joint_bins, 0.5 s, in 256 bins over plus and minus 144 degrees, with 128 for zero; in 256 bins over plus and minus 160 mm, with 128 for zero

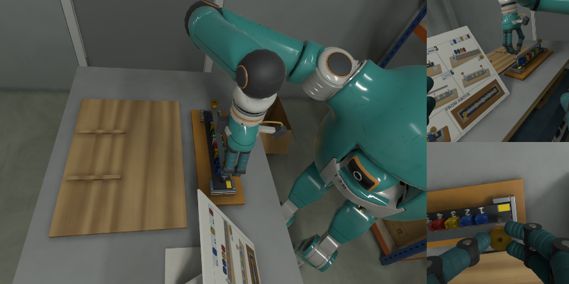R joints 98 86 -44 125 -72 103 -160, 403 -253 970, 1 0 -100, 68 73 0, 14, tips 0 -16 145, 12 15 146, -12 16 146. L joints 47 50 23 124 -63 77 -132, 419 159 1069, 15 -97 -20, -96 -9 -28, 126, tips 0 75 145, 12 -74 147, -12 -74 147. Torso joints 378. Base. Camera 709 -100 1439, -52 -35 -78, -69 70 15

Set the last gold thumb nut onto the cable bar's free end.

127 128 128 129 127 127 128 1 128 128 128 128 128 128 128 128 128 128 128 128 128 128 128 128 255 128 128 128 128 128 128 128 128 128 128 128 128 128
